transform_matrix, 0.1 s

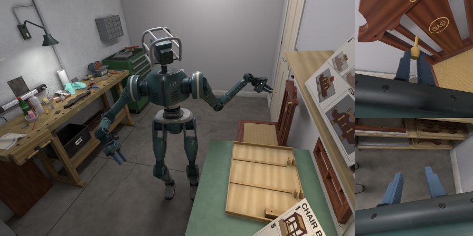R 451 -246 897, 34 57 -75, 93 -10 35, 41. L -171 750 1016, -2 83 -56, 54 -46 -70, 13. Base. Camera 1250 259 1713, -83 -14 -54, -11 99 -10
right matrix: -0.119 0.932 0.342 0.451 0.818 -0.103 0.565 -0.246 0.562 0.347 -0.751 0.897; gripper: 0.041
left matrix: 0.841 0.541 -0.021 -0.171 0.319 -0.463 0.827 0.750 0.438 -0.702 -0.562 1.016; gripper: 0.013
base: 0.000 0.000 0.000

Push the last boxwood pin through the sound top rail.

right matrix: -0.119 0.932 0.342 0.451 0.819 -0.103 0.565 -0.246 0.562 0.347 -0.751 0.897
left matrix: 0.745 0.664 -0.066 -0.202 0.408 -0.377 0.831 0.769 0.527 -0.646 -0.552 1.018; gripper: 0.000
